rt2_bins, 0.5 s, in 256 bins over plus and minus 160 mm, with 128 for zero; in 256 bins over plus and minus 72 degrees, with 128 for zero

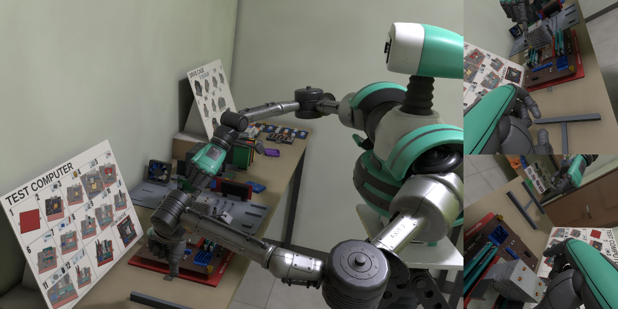R 503 -144 993, 32 -7 -94, 27 96 2, 72, tips 15 -12 123, 16 105 124, 6 45 78, -10 41 66, -21 39 59. L 526 194 967, 0 0 -100, -18 98 0, 8, tips 18 -30 107, 18 -64 108, 7 -44 74, -10 -41 66, -22 -39 60. Base. Camera 434 1057 1565, -1 -94 -35, -99 -3 10

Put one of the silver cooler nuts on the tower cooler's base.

0 129 126 143 128 128 128 115 128 139 129 128 118 129 128 128 127 128 128 128 128 128 128 128 128 128 128 128 128 234 128 128 128 128 128 128 128 128 128 128 128 128 128 128 128 128 128 128
